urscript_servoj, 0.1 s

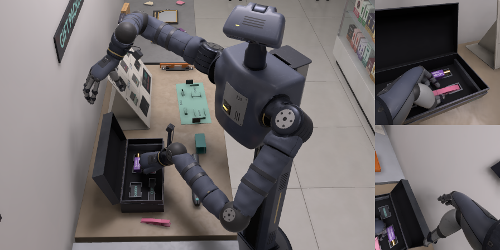R joints 111 65 -81 121 -97 86 -129, 480 -250 1227, 0 0 -100, 100 9 0, 96, tips 15 -12 123, 21 106 124, 4 106 125, -13 107 122, -28 104 102. L joints 47 14 -82 108 31 -57 75, 366 -168 905, -29 -44 -85, -87 49 5, 9, tips 16 -30 124, 15 -64 125, 6 -44 70, -10 -40 62, -22 -39 56. Torso joints 755. Base. Camera 882 933 2112, -40 -65 -64, -85 52 1
servoj([1.9334, 1.1351, -1.4092, 2.1033, -1.6931, 1.5072, -2.2548]) # right
rq_move(0) # right
set_thumb([0.015, -0.012, 0.123]) # right
set_index([0.021, 0.106, 0.124]) # right
set_middle([0.004, 0.106, 0.125]) # right
set_ring([-0.013, 0.107, 0.122]) # right
set_little([-0.028, 0.104, 0.102]) # right
servoj([0.8288, 0.2505, -1.4350, 1.8897, 0.5383, -0.9970, 1.3048]) # left
rq_move(230) # left
set_thumb([0.016, -0.030, 0.124]) # left
set_index([0.015, -0.064, 0.125]) # left
set_middle([0.006, -0.044, 0.070]) # left
set_ring([-0.010, -0.040, 0.062]) # left
set_little([-0.022, -0.039, 0.056]) # left
set_torso([0.755])
set_base([0.000, 0.000, 0.0000])

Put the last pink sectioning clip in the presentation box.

servoj([0.8541, 0.2453, -1.4113, 1.9274, 0.5621, -1.0556, 1.3203]) # left
rq_move(225) # left
set_thumb([0.015, -0.027, 0.124]) # left
set_index([0.015, -0.066, 0.125]) # left
set_middle([0.006, -0.044, 0.072]) # left
set_ring([-0.010, -0.040, 0.063]) # left
set_little([-0.021, -0.040, 0.057]) # left
set_base([0.000, 0.000, 0.0003])
